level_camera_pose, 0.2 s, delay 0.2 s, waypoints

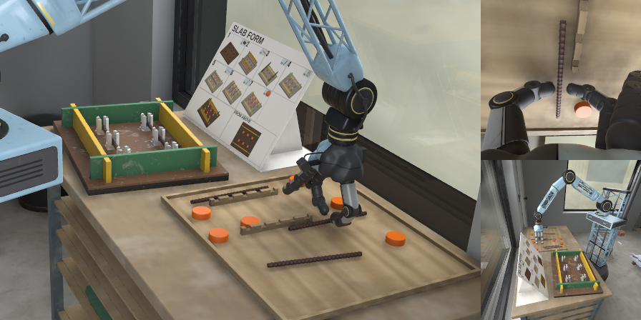R 235 736 1473, -3 100 4, -48 -5 87, 19, tips 0 -22 158, 30 122 160, 0 20 160, -30 125 157. Camera 1556, 2 39 92, 100 -6 0
R559684618497600504452495587019t500500500i500500500m500500500r500500500

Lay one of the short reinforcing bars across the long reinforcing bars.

R559686618497600504452495587018t500502500i500504496
